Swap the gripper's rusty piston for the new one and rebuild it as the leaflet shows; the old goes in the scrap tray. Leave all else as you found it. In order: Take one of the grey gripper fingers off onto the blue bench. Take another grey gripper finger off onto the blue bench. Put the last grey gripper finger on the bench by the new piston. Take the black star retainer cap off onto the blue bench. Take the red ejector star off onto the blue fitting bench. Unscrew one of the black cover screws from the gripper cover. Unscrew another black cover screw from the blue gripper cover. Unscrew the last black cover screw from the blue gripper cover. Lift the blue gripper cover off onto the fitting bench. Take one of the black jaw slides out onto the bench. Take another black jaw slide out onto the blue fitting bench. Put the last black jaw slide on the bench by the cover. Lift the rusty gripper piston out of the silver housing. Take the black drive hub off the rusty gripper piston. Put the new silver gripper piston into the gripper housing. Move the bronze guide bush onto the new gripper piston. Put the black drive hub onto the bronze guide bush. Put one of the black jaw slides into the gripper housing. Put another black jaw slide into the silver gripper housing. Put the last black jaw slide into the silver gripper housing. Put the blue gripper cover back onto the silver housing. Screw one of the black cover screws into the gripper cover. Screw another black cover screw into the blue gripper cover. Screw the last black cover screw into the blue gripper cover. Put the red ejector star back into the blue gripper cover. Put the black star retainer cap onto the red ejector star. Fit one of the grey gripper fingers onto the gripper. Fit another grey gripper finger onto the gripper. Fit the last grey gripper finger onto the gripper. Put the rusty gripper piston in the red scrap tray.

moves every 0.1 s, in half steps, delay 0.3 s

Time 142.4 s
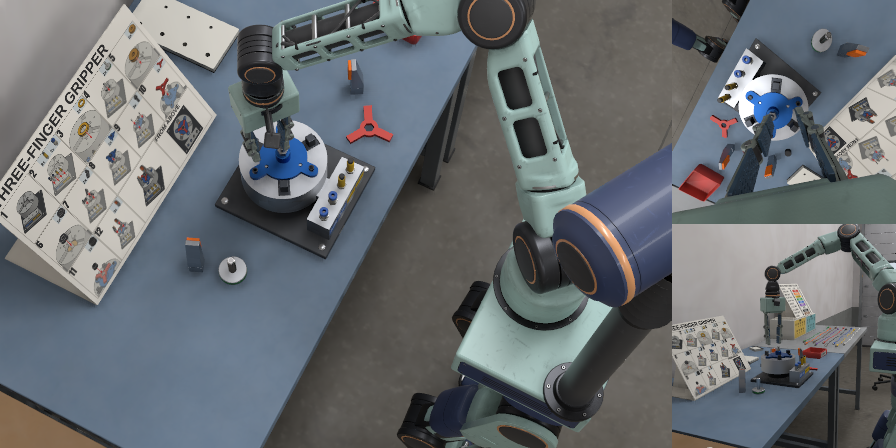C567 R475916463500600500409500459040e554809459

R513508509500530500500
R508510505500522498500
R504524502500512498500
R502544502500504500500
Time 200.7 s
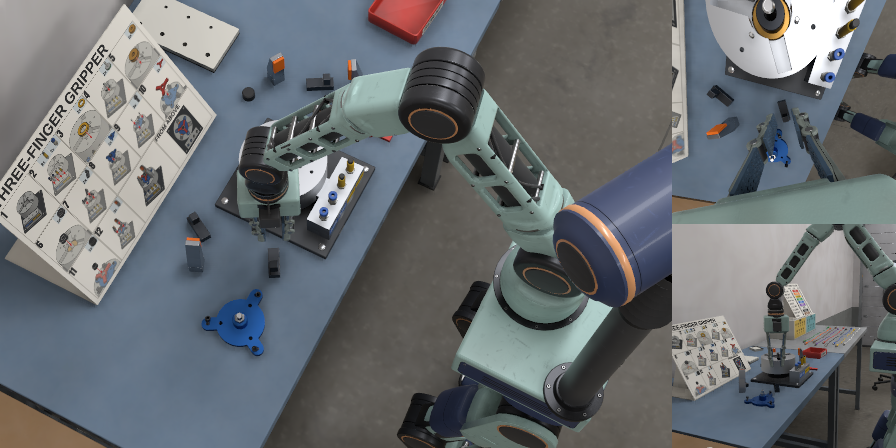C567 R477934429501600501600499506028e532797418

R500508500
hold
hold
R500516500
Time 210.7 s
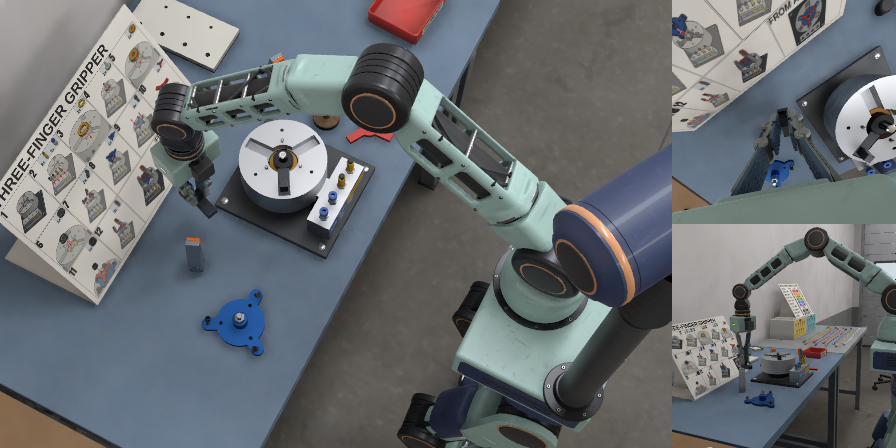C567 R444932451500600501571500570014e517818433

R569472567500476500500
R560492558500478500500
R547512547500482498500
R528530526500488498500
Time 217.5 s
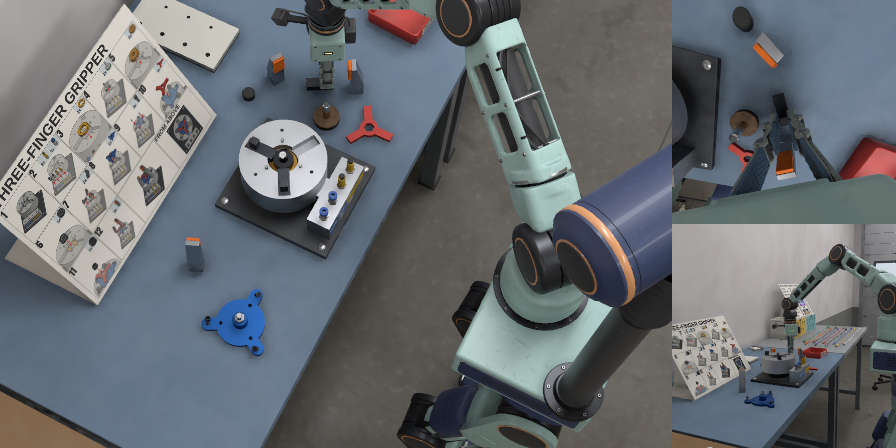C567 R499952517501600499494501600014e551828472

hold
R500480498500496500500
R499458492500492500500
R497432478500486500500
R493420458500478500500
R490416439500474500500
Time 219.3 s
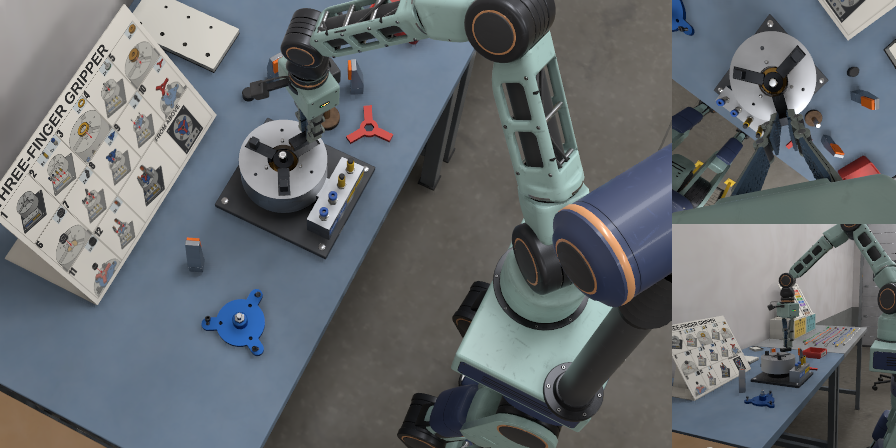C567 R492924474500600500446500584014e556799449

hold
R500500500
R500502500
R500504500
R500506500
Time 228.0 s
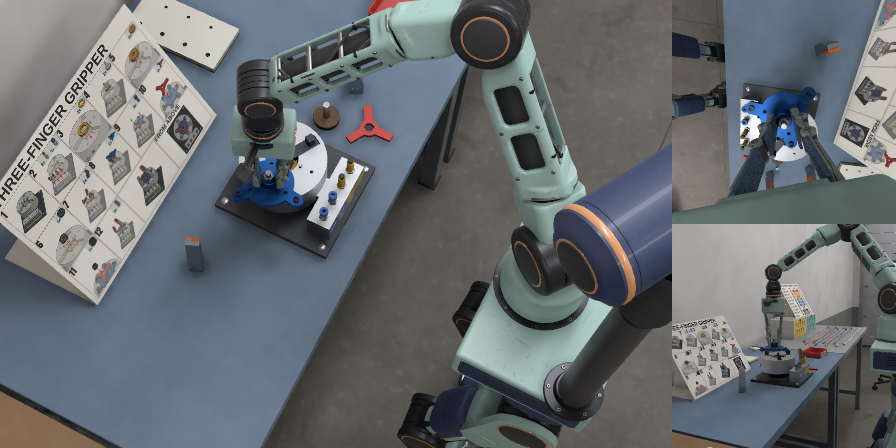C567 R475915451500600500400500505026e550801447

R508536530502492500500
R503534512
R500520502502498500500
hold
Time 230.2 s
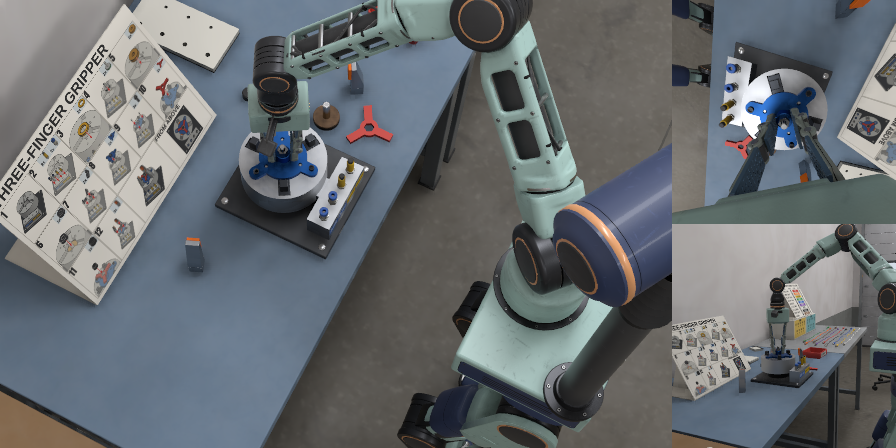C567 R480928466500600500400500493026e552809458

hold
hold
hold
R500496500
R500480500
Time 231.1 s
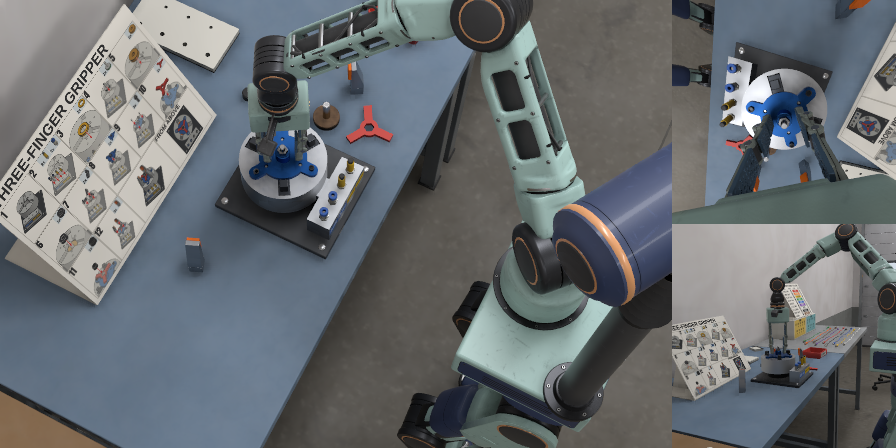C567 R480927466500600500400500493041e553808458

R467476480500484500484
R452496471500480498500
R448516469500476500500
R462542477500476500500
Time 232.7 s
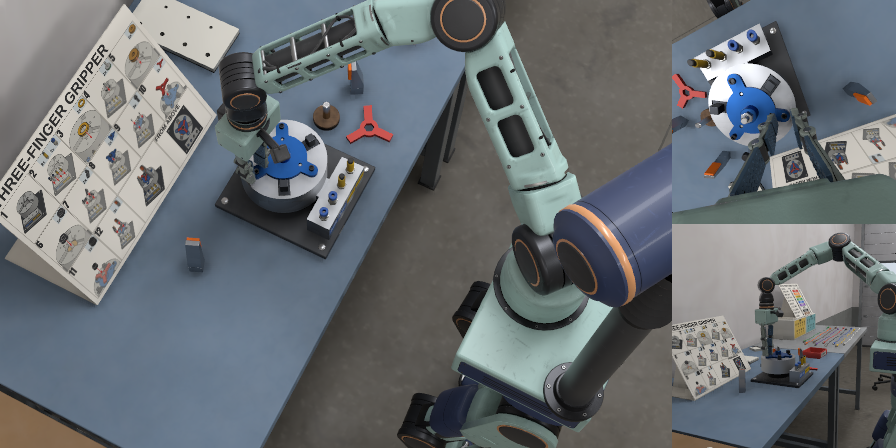C567 R468928459500600500446500416025e546819463

hold
hold
hold
hold
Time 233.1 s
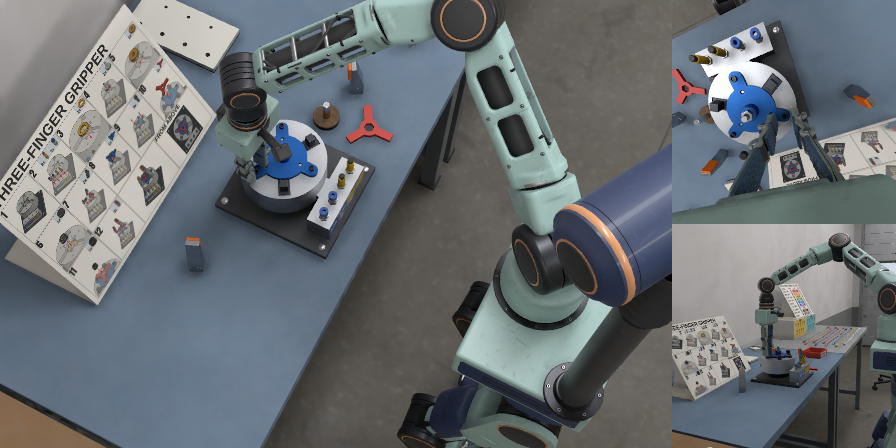C567 R468928459500600500447500415023e546819464

hold
R500500498500508500500
R500500498500546500500
R500500498500584500500
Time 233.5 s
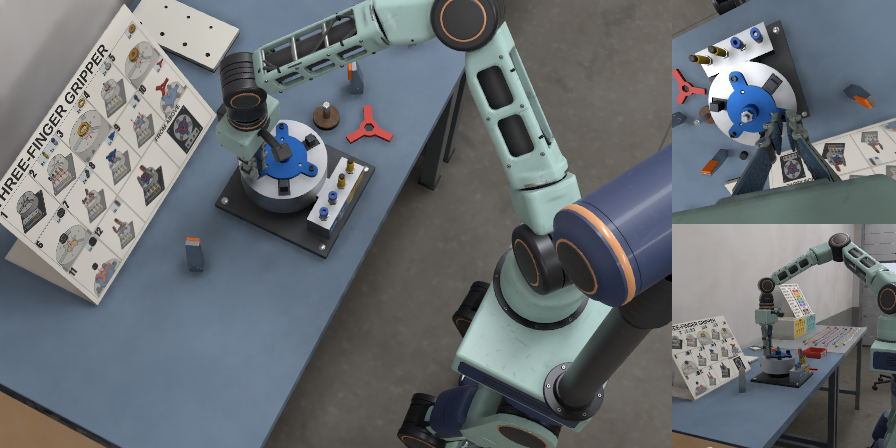C567 R468928459500600500447500415009e546819464

R500500500500604500500e490478477
R500500500500608500500
R500500500500608500500
R498500500502608500500
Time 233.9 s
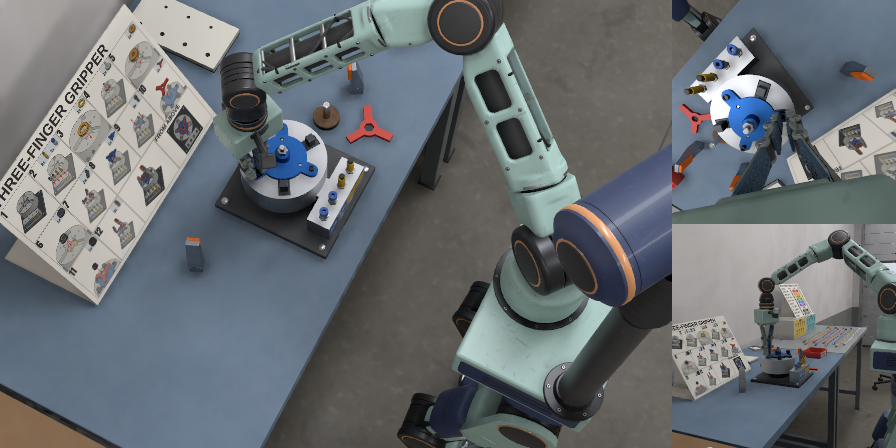C567 R468928459500600500417500444009e545816461

R498500500502608500500
R500500500500608500500
R500500500500608500500e488484473
R500500500500606500500
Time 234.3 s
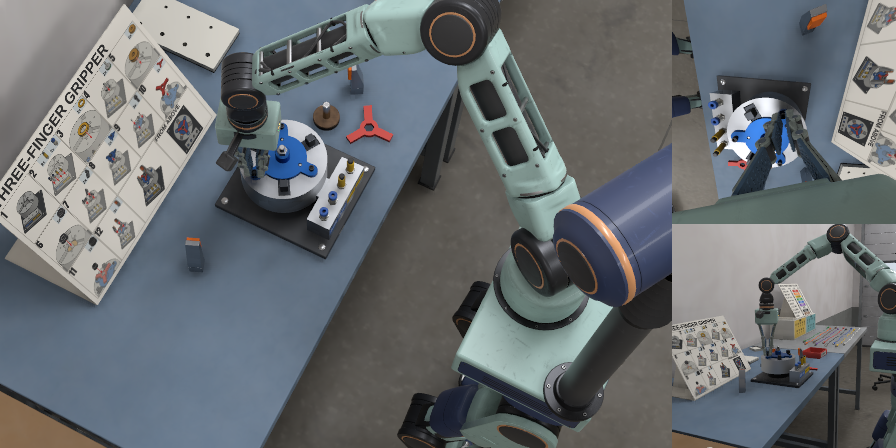C567 R468928459500600500402500521009e542811455

R498500500500606500500
R498500500500608500500
R498500500500608500500
R498500500500608500500
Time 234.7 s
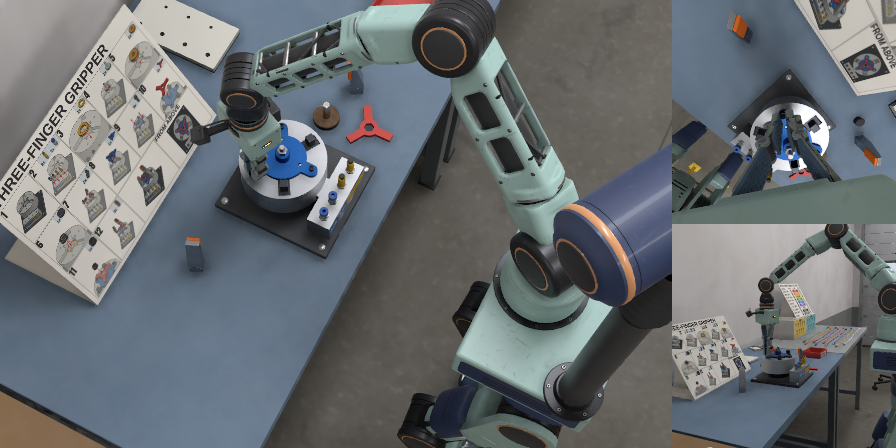C567 R468928459500600500448500585009e539808448

R498500500500608500500
R500500500502608500500
R500500500502606500500e486494475
R500502500500608500500
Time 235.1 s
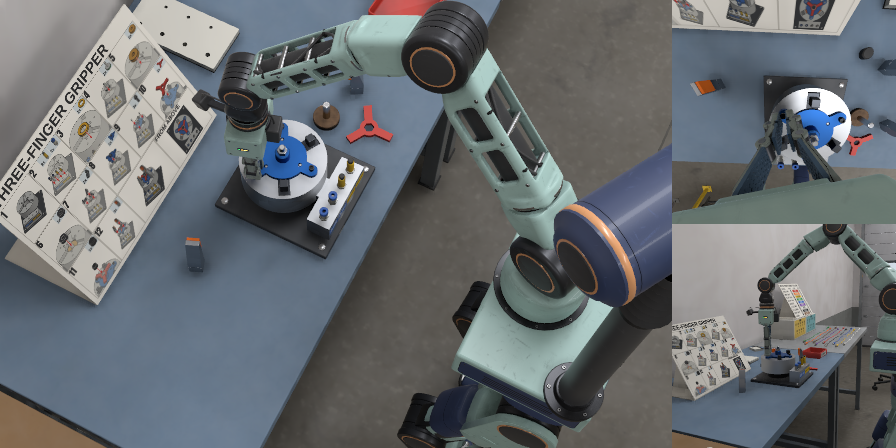C567 R468928459500600499526500597009e536805441

R500502502498608500500
R500500502500608500500
R500500500502606498500
R500500500502606500500
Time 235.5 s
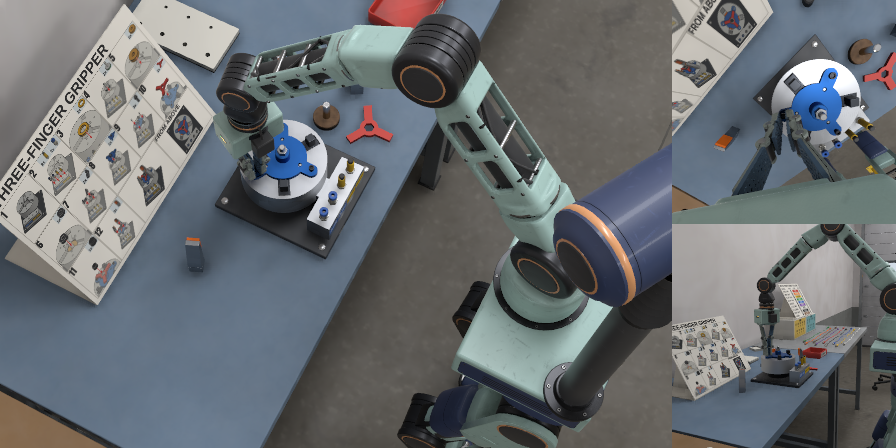C567 R468928459500600500588500548009e533803435

R500502500500608500500
R502502500500608500500
R500502500500606500500
R500500500500600500514
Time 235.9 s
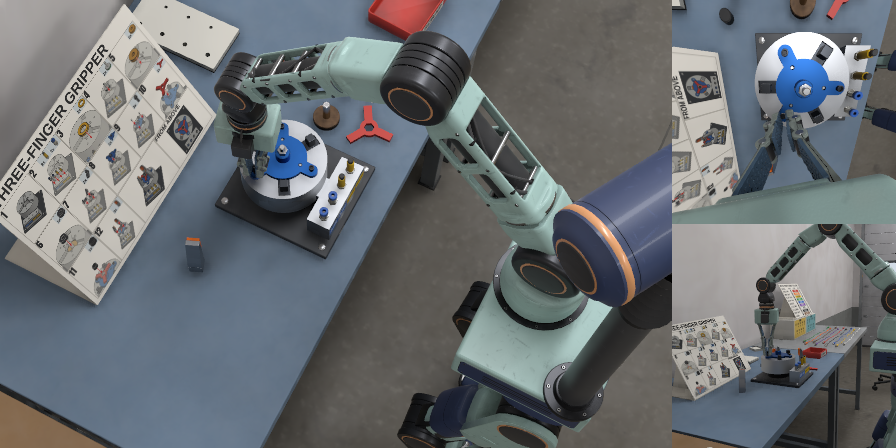C567 R468928459501600500595500470009e529803428

R500500500500562500507
R500500500500522500500
hold
R502500500500492500500
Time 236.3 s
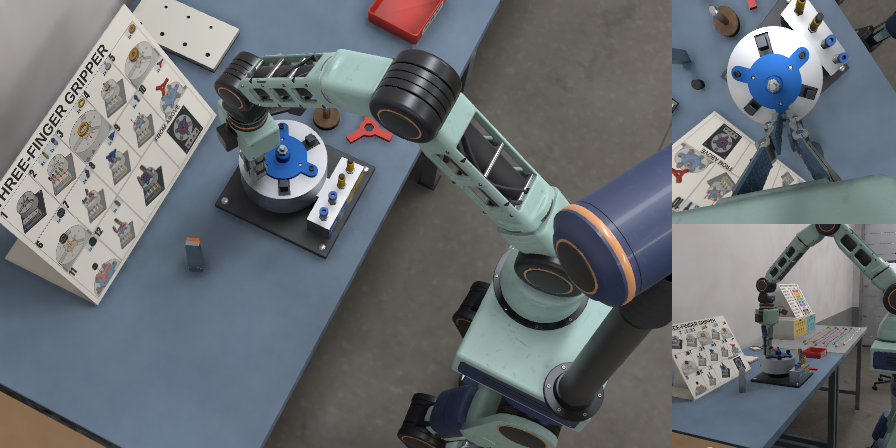C567 R468928459500600500550500413012e526803422

R500500500502454500500
R500500500502414500500
R500500500500396500500e516500535
R500500502500394500500
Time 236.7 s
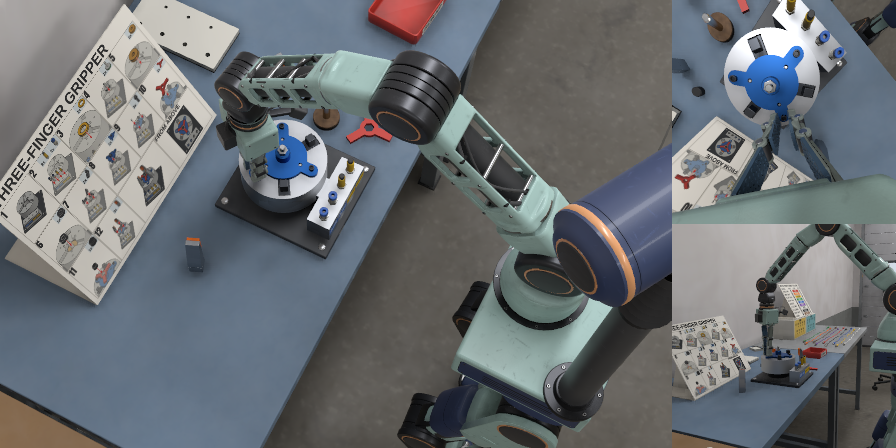C567 R468928459500600500552500415016e526803421

R500500502500392500500
R500500498500392500500
R500500500500392500500
R500500500500394498500
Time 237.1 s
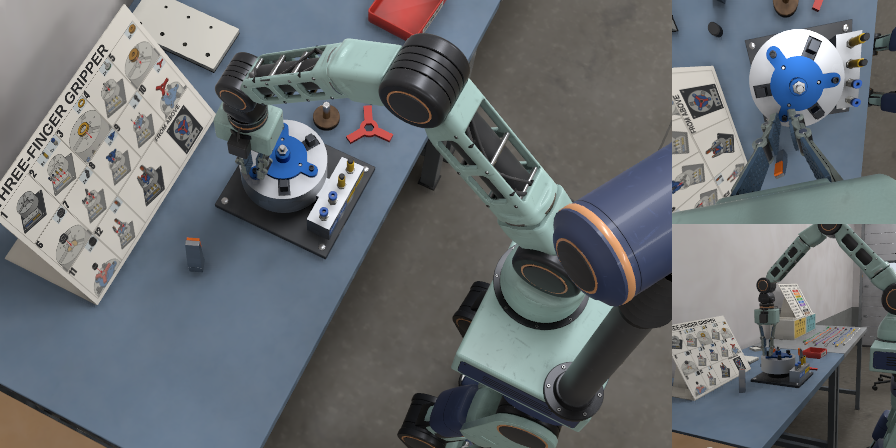C567 R468928459500600500597500474016e529802427

R500500500500392498500
R500500500498392500500e519508537
R500500500498392500500
R500500502500394500500
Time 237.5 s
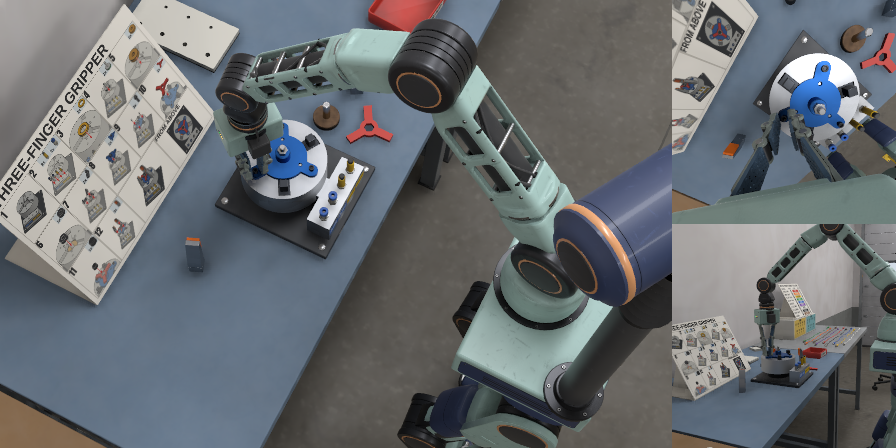C567 R468928459501600501585499552016e532803433

R500502500500394500500
R500502498500392500500
R500500500500392500500e519514537
R500500500500394500500
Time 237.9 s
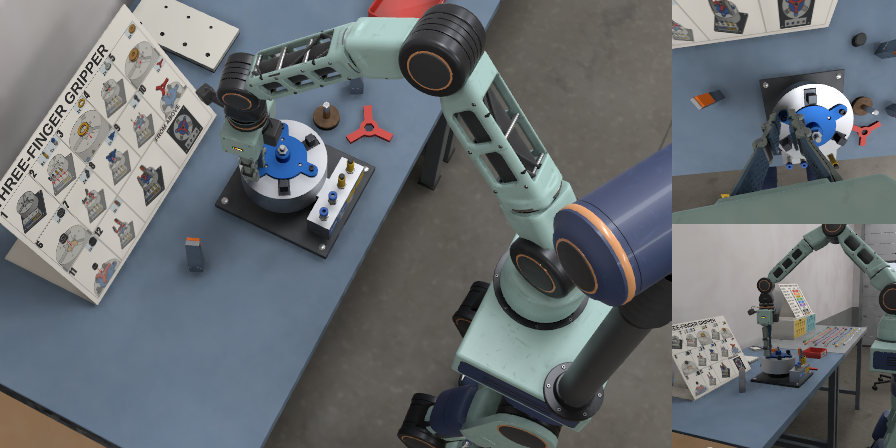C567 R468928459501600500522500598016e535804440

R500500502498392500500
R500500500500392500500
R500500500500394500500
R500500498500394500500
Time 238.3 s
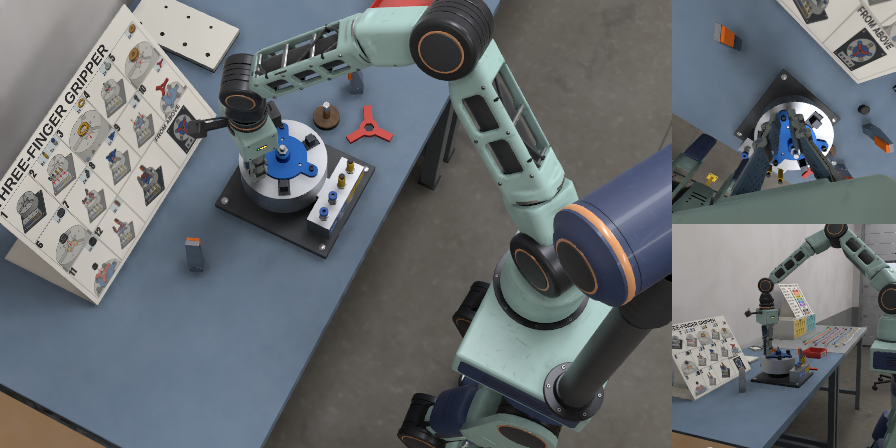C567 R468928459500600500444500583016e539807447

R500500500500392500500
R500500500500392500500
R500502500500392500500e516528535
R500500500500394500500
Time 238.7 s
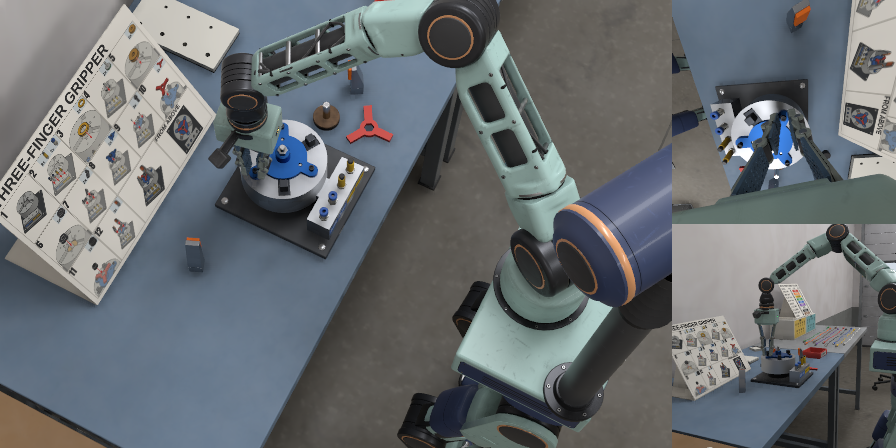C567 R468928458500600500402500518016e542811453

R500500500500394500500
R500500500500402500500
R500502500500436500500
R500500500500476500500
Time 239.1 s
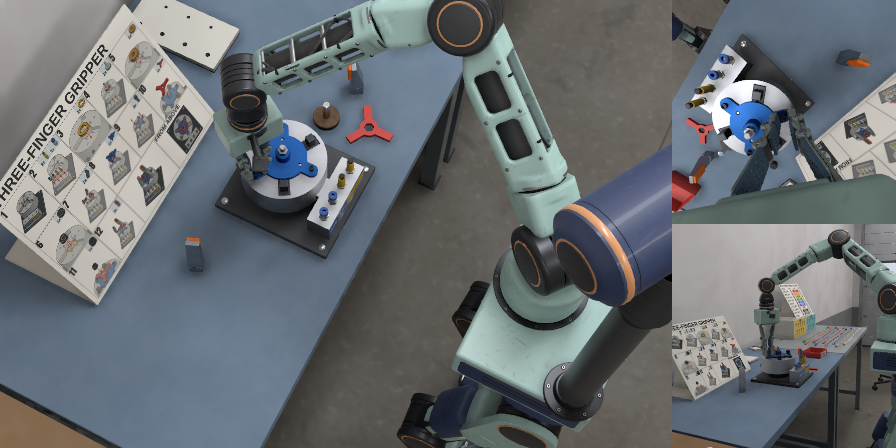C567 R468928459500600500419500441016e545816460

hold
hold
R500500500500502500484
hold
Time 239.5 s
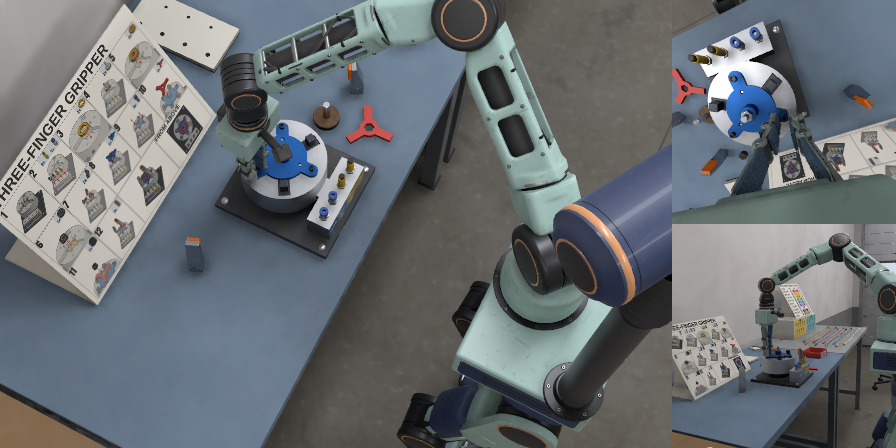C567 R468928459500600500448500415016e546819464

hold
hold
R500500500500506500500
R500502500500544500500
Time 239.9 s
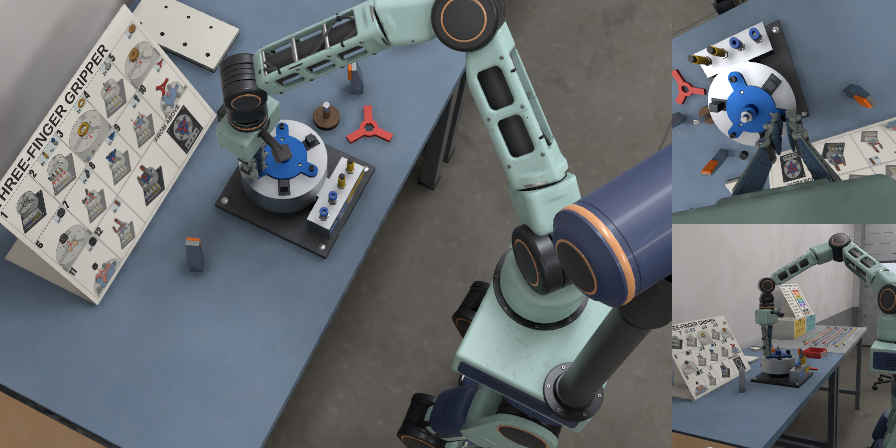C567 R468928459500600500447500415009e546819463

R500502500500584500500e491484483
R500502500500604500500
R500502500500608500500
R500502500500608500500
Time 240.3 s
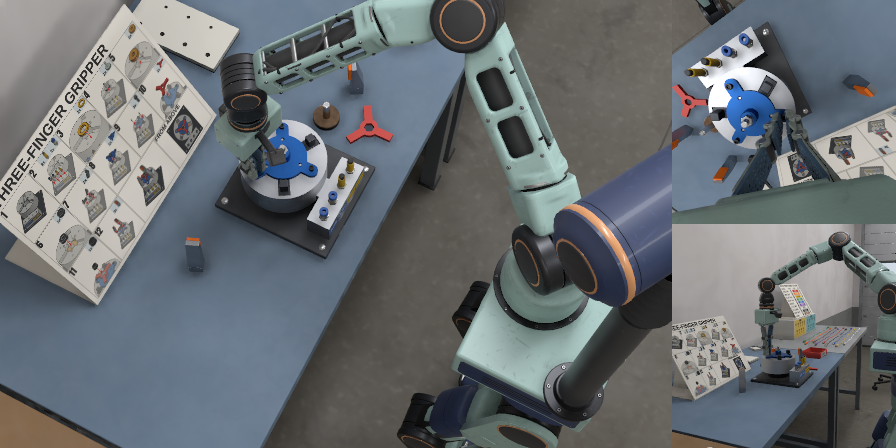C567 R468928459500600500429500429008e546818462

R500502500500608500500
R500502500500606500500
R498502500500606500500
R498502500500608500500e484486473
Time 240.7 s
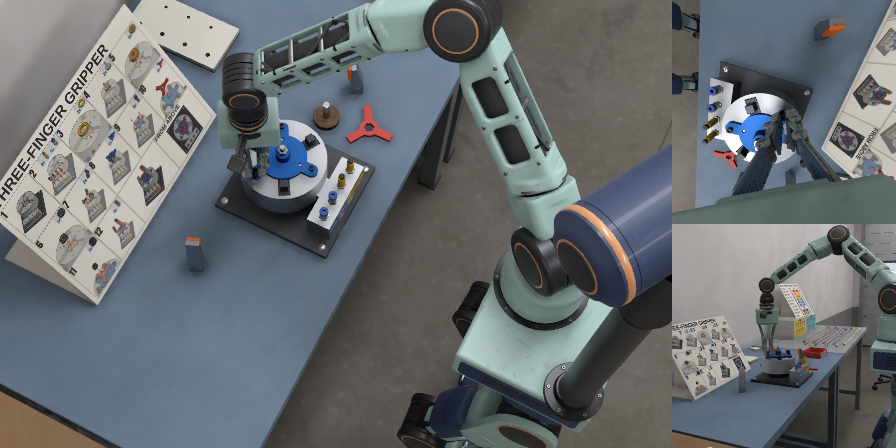C567 R468928459500600500400500502008e543813456

R498502500500610500500
R498502500500606500500
R498502500500606500500
R498502500500606500500
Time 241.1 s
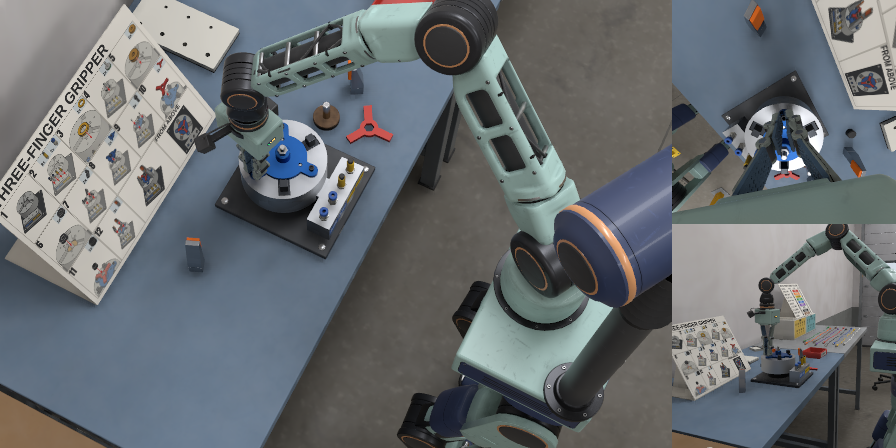C567 R468928459500600500432500574008e540809450

R498502500500608500500
R498502500500608498500
R498502500500608498500
R498502500502608500500e486494475
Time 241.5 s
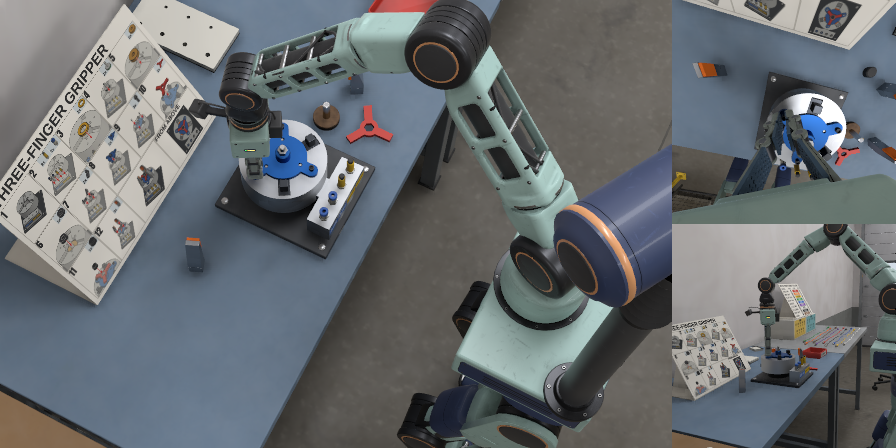C567 R468928459500600500505500600008e537805443

R498502502502606500500
R498502502500608500500
R498502502500608500500
R498502502502606500500
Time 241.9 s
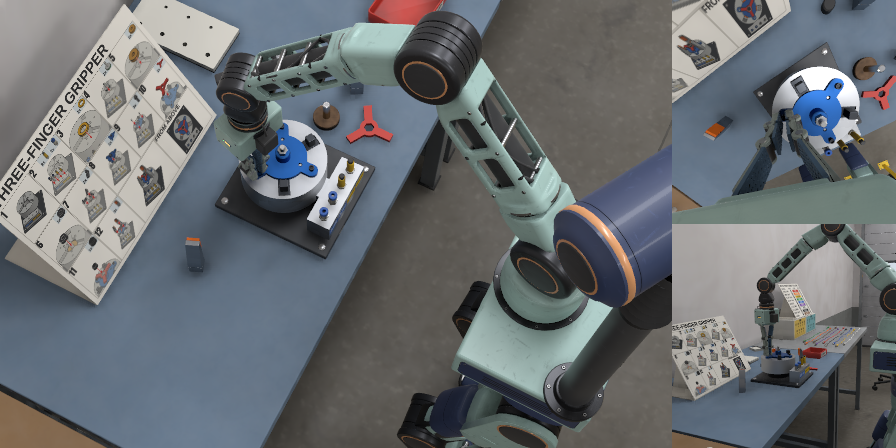C567 R468928459501600500576499565008e533804436

R500502502502608500500
R500502502502608500500
R500502502502608500500
R500502502502606500500
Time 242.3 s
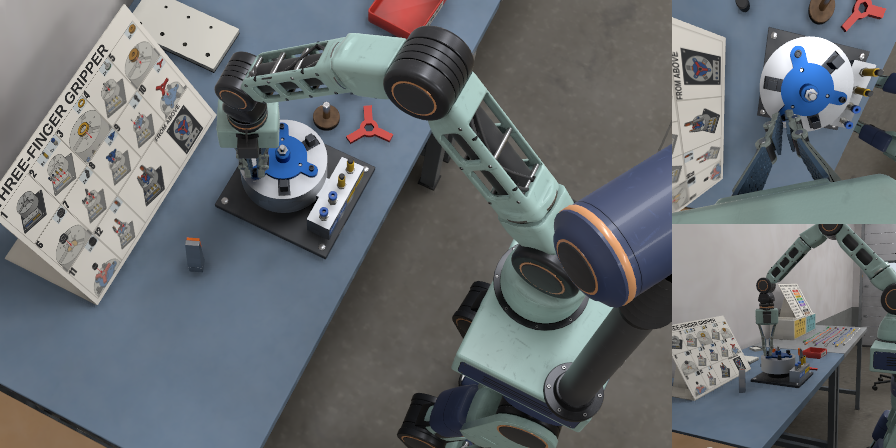C567 R468928459501600500600499490008e530803430

R500502502500600500514
R500502502500562500508
R500502500502524498500
hold
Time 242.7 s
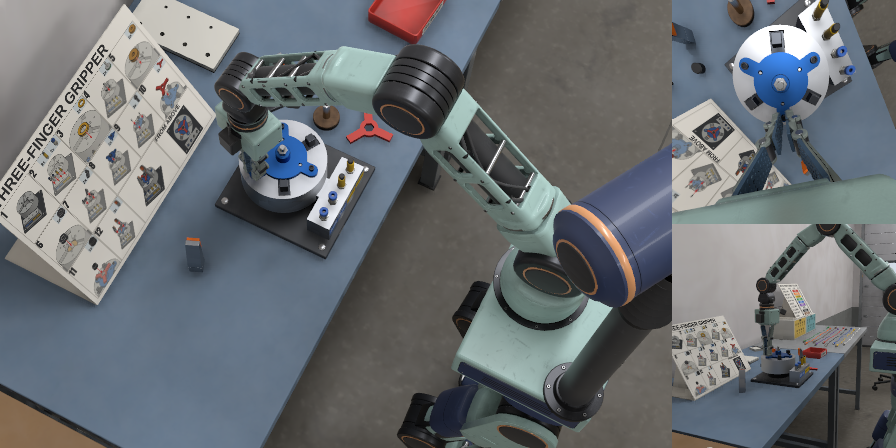C567 R468928459500600500563500422008e527803423

R500500500500492500500
R500500500500454500500
R500500500500414500500
R500500500500394500500e520498535
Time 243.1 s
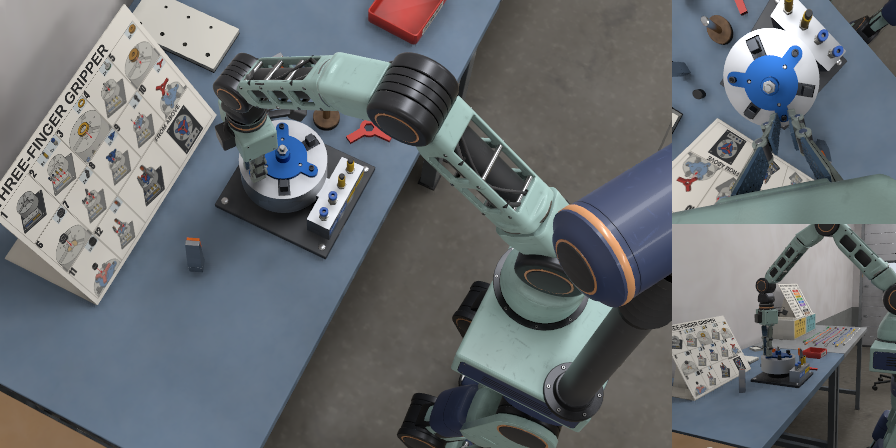C567 R468929459501600500547500412016e525803421

R500500502500392500500
R500500500498394500500
R500500498498394500500
R500500500500394500500
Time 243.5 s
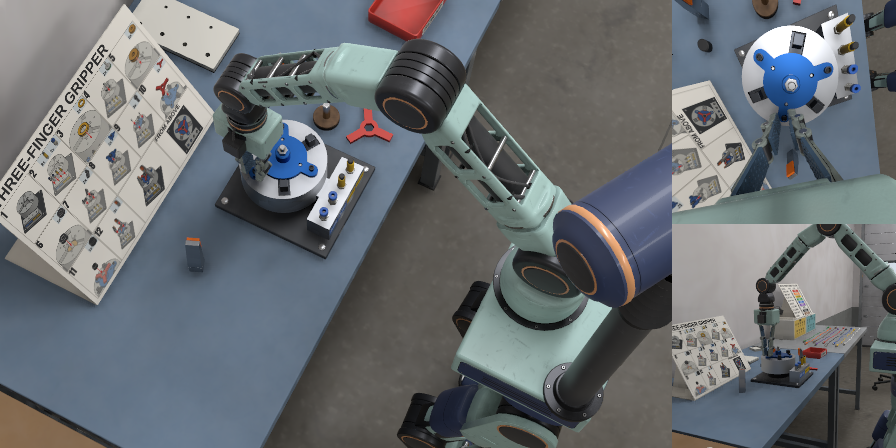C567 R468929459501600500590499456016e528803425

R500500500500392500500
R500500500500392500500
R500500500500392500500
R502500500498394500500e519508537
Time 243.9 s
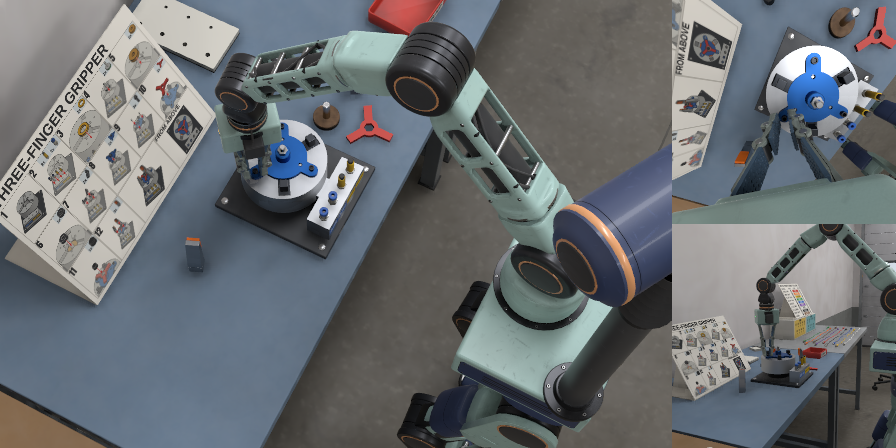C567 R468929459501600500594499534016e531803432

R500500500498392500500
R500500502500394500500
R500500500500392500500
R500500500500392500500
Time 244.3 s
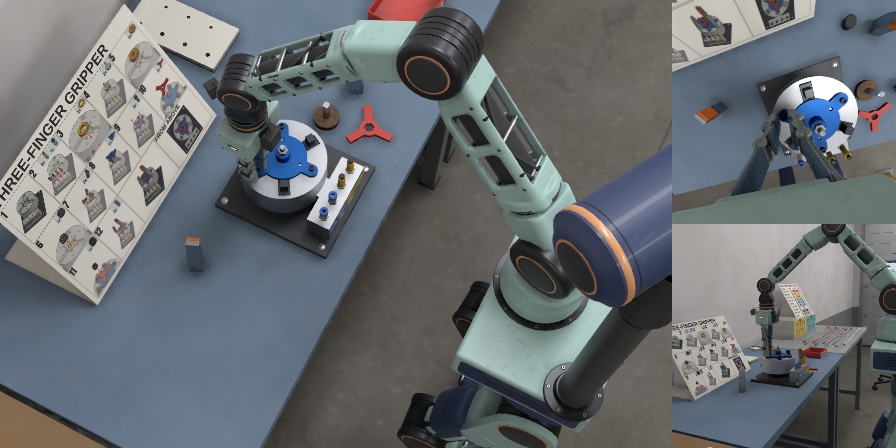C567 R468928459501600500541500591016e534804438

R500502500500394500500e516516535
R500502500500392500500
R500500500500392500500
R500500500500394500500
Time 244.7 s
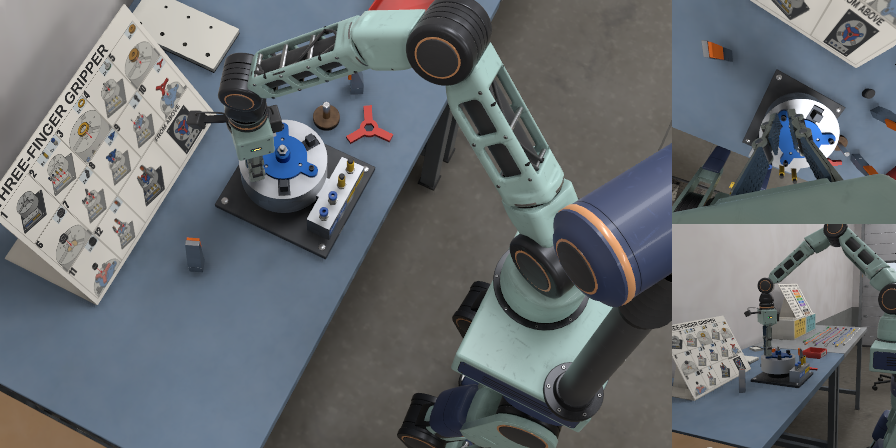C567 R468928459500600500462500593016e538806445

R500500500500394500500
R500500500500392500500
R500500500500392500500e516524535
R500500500500394500500
